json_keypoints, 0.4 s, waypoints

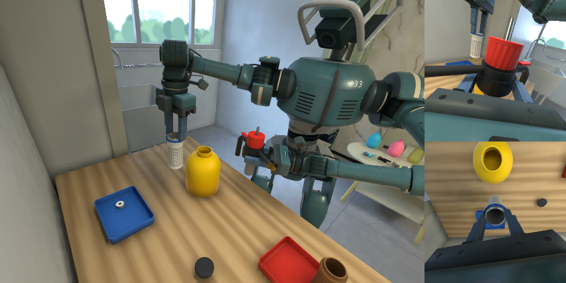R 400 -409 264, 2 -1 -100, 37 93 0, 43. L 290 -201 189, 9 -100 0, -100 -9 0, 66. Base. Camera 851 -161 534, -83 -25 -50, -33 94 7
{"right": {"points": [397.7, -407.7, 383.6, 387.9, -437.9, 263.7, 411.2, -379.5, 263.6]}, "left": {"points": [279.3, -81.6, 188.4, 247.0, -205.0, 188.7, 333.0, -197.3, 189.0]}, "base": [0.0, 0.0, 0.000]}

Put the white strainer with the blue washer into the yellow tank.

{"right": {"points": [315.4, -351.6, 418.9, 312.3, -380.9, 299.1, 320.1, -324.3, 298.7]}, "left": {"points": [279.2, -81.5, 188.8, 251.7, -204.5, 189.2, 328.2, -197.6, 189.4]}, "base": [-0.1, 0.0, 0.000]}
